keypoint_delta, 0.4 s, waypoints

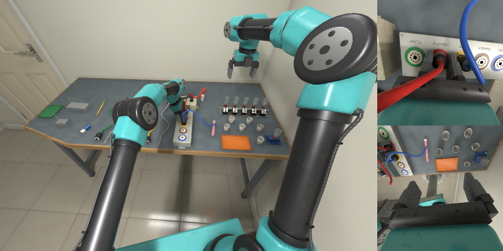R 242 343 655, 0 100 0, 100 0 4, 94. L -25 633 697, 48 88 -7, -13 -1 -99, 31. Camera 1502, 0 72 69, 100 0 0

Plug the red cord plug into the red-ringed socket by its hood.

R500500500 L501516499504500531496499473
